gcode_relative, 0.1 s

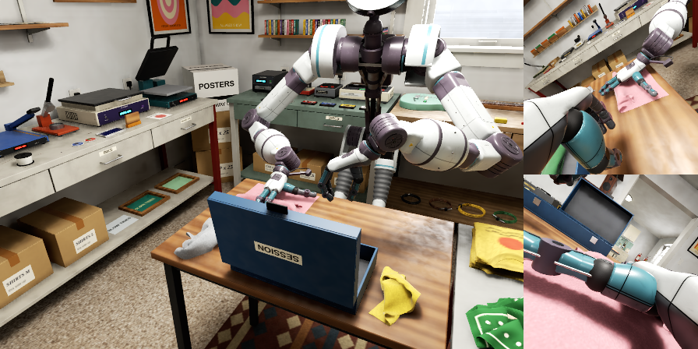R 621 -212 755, 44 -1 -90, 90 -1 44, 119, tips 154 2 40, 37 177 120, 6 186 129. L 660 55 922, -1 0 -100, -17 99 0, 40, tips 22 -28 153, 30 -88 155, 6 -89 155. Base. Camera 1655 294 1456, -80 -42 -42, -45 89 -2

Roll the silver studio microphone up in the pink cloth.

T1 G91 G1 X0.8 Y-0.1 Z-0.1
T1 M100 (index) 0.8 0.8 -1.0
T2 G91 G1 X0.0 Y0.0 Z0.0 A0.0 B0.0 C0.0 S40.0
